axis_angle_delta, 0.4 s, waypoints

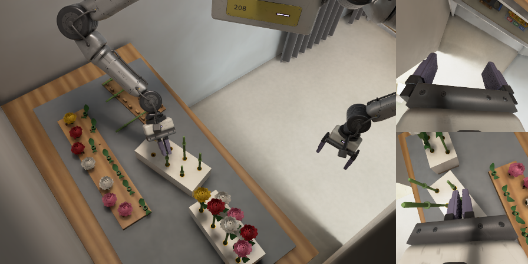R 390 -224 996, 62 44 -65, 58 -81 0, 6. L 253 338 956, 31 -14 -94, -42 -91 0, 94. Base. Camera 1001 1 2131, -53 -10 -84, -22 98 2

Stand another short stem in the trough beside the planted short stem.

right position: -0.1 0.0 -2.7; rotation: 0.76 -0.50 0.42 0.2; gripper: 2.4
left position: 0.0 0.0 0.0
base: 0.0 0.0 0.0
